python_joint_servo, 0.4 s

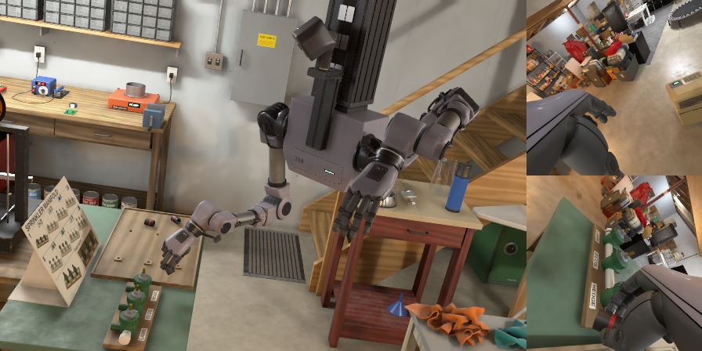R joints -16 -5 113 -14 -54 -16, 402 -294 99, 10 -33 -94, 98 18 4, 20, tips 15 29 124, 22 63 125, 5 65 125, -12 42 56, -28 39 51. L joints -23 143 74 -26 44 166, 592 425 634, 0 0 -100, -100 0 0, 96, tips 15 12 123, 26 -105 124, 5 -106 125, -16 -106 122, -40 -102 103. Torso joints 792. Base. Camera 1662 929 1148, -76 -54 -36, -62 77 16
right.servo_j([-0.277, -0.087, 1.969, -0.245, -0.946, -0.281])
right.gripper.move(0.020)
right.move_thumb(0.015, 0.029, 0.124)
right.move_index(0.022, 0.063, 0.125)
right.move_middle(0.005, 0.065, 0.125)
right.move_ring(-0.012, 0.042, 0.056)
right.move_little(-0.028, 0.039, 0.051)
left.servo_j([-0.397, 2.495, 1.284, -0.449, 0.772, 2.896])
left.gripper.move(0.096)
left.move_thumb(0.015, 0.012, 0.123)
left.move_index(0.026, -0.105, 0.124)
left.move_middle(0.005, -0.106, 0.125)
left.move_ring(-0.016, -0.106, 0.122)
left.move_little(-0.040, -0.102, 0.103)
torso.move(0.792)
base.move(0.000, 0.000, 0.000)

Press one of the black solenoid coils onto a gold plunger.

right.servo_j([-0.121, -0.164, 1.839, -0.091, -0.739, -0.922])
right.gripper.move(0.005)
right.move_thumb(0.017, 0.042, 0.121)
right.move_index(0.021, 0.056, 0.123)
right.move_middle(0.005, 0.057, 0.122)
right.move_ring(-0.011, 0.041, 0.057)
right.move_little(-0.027, 0.039, 0.051)
left.servo_j([-0.398, 2.495, 1.284, -0.447, 0.772, 2.895])
